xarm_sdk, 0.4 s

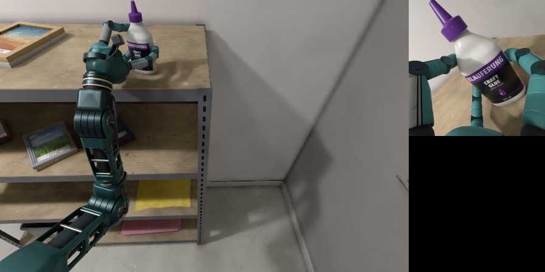R 352 -528 477, 37 -93 5, -33 -18 -93, 71, tips 0 -38 151, 48 28 152, -32 19 151. Camera -159 -224 730, 45 -52 -73, -74 -67 3
arm.set_servo_cartesian([352.2, -528.1, 477.5, -87.2, -22.1, -159.3])
arm.set_gripper_position(406)
arm.move_thumb(0.0, -38.2, 151.4)
arm.move_index(47.9, 27.7, 152.1)
arm.move_middle(-32.3, 18.6, 151.2)

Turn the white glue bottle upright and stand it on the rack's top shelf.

arm.set_servo_cartesian([351.3, -528.2, 472.7, -87.1, -22.2, -159.4])
arm.set_gripper_position(321)
arm.move_thumb(1.0, -26.5, 148.4)
arm.move_index(27.5, 4.4, 147.2)
arm.move_middle(-21.2, 16.6, 148.1)
